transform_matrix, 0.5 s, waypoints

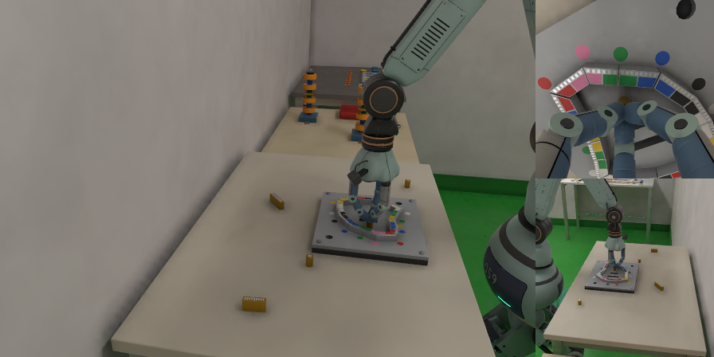R 317 -59 50, -1 0 -100, 33 -94 0, 0, tips 0 -7 147, 5 3 146, -6 3 146. Base. Camera 573 731 484, -5 -91 -40, -100 5 0
matrix: 0.943 0.334 -0.006 0.317 0.334 -0.943 0.002 -0.059 -0.005 -0.003 -1.000 0.050; gripper: 0.000; thumb: 0.000 -0.007 0.147; index: 0.005 0.003 0.146; middle: -0.006 0.003 0.146
base: 0.000 0.000 0.000

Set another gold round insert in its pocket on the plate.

matrix: 0.732 0.681 -0.010 0.360 0.681 -0.732 0.002 -0.028 -0.006 -0.008 -1.000 0.064; thumb: 0.000 -0.001 0.142; index: -0.003 -0.002 0.140; middle: 0.003 -0.002 0.140
